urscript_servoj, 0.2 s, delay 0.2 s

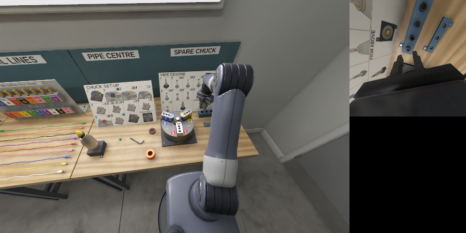R joints 12 48 68 0 64 41, 588 -106 98, -1 1 -100, -80 -60 0, 28. Torso joints 538. Base. Head -5 50. Camera 19 146 699, 64 -6 -77, -9 -100 0
servoj([0.2015, 0.8411, 1.1892, 0.0068, 1.1215, 0.7182])
rq_move(190)
set_torso([0.538])
set_base([0.000, 0.000, 0.0000])
set_head([-0.0884, 0.8743])

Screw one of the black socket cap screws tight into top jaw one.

servoj([0.2074, 0.8611, 1.1938, 0.0008, 1.0904, 0.8063])
set_base([0.000, 0.000, -0.0004])
